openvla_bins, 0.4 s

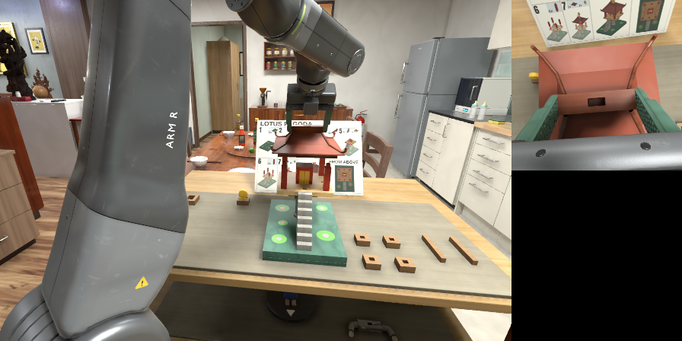R 138 -118 699, 7 61 79, 99 4 -12, 84. Base. Camera 1299, 0 -94 -34

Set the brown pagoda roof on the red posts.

128 135 130 128 128 128 171 128 128 128
